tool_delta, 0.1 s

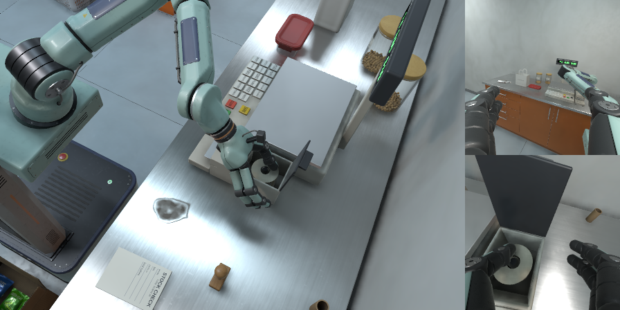R 153 841 431, 62 72 -31, -32 -13 -94, 99, tips 0 -61 177, 15 60 178, -15 60 179. L -556 525 1118, 98 9 -16, -14 -18 -97, 152, tips 0 92 177, 15 -91 178, -15 -91 178. Camera 948, 7 85 52, 100 -8 0

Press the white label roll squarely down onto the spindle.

R491499509500500500501t500500500i500500500m500500500 L500500500
